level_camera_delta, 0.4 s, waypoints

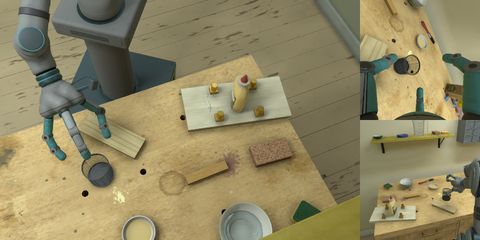R -231 846 299, 39 58 -72, -62 -41 -67, 129, tips 0 -74 179, 64 37 179, -64 37 179. Camera 1003, 2 91 41, 100 -2 0

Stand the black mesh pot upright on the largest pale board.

R524560458500500500499t500500500i500500500m500501500
